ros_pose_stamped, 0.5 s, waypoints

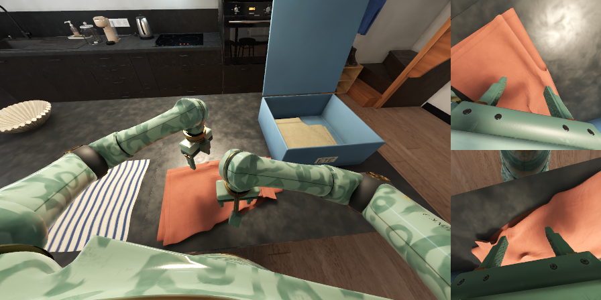R 295 13 100, 4 1 -100, -27 96 0, 76. L 430 166 119, 0 1 -100, 92 -40 -1, 76. Base. Head 10 50. Camera 108 13 580, 63 11 -77, 17 -99 0
right_pose: {position: {x: 0.2951, y: 0.0134, z: 0.1002}, orientation: {x: -0.137, y: 0.990, z: 0.002, w: 0.021}}
right_gripper: {position: 0.0762}
left_pose: {position: {x: 0.4304, y: 0.1658, z: 0.1192}, orientation: {x: -0.836, y: -0.548, z: 0.000, w: 0.003}}
left_gripper: {position: 0.0758}
base: {forward: 0.0000, left: 0.0000, turn_left: 0.000}
head: {pan: 0.172, tilt: 0.872}

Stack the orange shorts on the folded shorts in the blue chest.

right_pose: {position: {x: 0.2791, y: 0.0444, z: 0.0838}, orientation: {x: -0.136, y: 0.991, z: -0.001, w: 0.000}}
left_pose: {position: {x: 0.4552, y: 0.1404, z: 0.1008}, orientation: {x: -0.963, y: -0.269, z: -0.001, w: 0.000}}
